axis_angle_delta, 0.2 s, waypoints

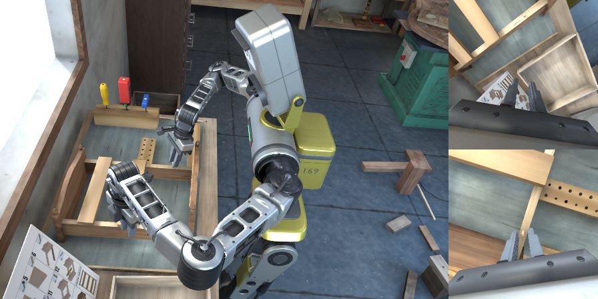R 335 -183 129, 21 12 -97, 48 -88 0, 20. L 432 224 261, 0 0 -100, -69 72 0, 22. Base. Camera 285 884 1166, -9 -74 -67, -99 2 11

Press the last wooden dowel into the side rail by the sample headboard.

right position: 0.0 0.0 0.5; rotation: -0.48 0.88 0.01 1.4
left position: 0.0 0.0 0.0
